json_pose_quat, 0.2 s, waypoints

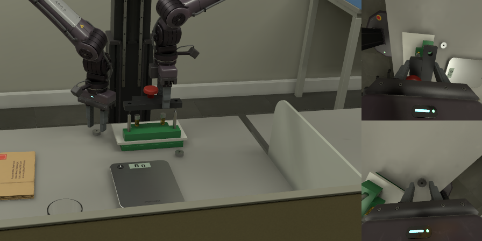R 319 -180 35, 0 0 -100, -71 -71 0, 37. L 392 8 145, 0 0 -100, 100 0 0, 59. Base. Camera 1964 -408 917, -85 26 -46, 26 96 7
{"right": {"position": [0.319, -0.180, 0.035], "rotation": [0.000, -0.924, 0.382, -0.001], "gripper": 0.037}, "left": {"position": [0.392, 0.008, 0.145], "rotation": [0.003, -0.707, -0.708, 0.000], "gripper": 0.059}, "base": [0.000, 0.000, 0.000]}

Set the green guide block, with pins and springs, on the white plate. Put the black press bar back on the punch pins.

{"left": {"position": [0.392, 0.008, 0.137], "rotation": [0.002, -0.706, -0.708, 0.001], "gripper": 0.049}}
